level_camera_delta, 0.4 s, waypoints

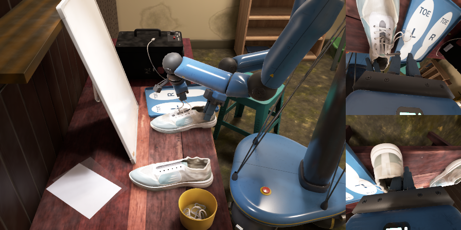R 148 767 1018, -34 89 -30, 34 -18 -92, 9. L 46 699 1077, 18 89 43, -31 -36 88, 19. Base. Camera 825, 1 60 80, 100 -1 0

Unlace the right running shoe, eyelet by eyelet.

R501504500500500500491 L546509442501500496500 B500500500
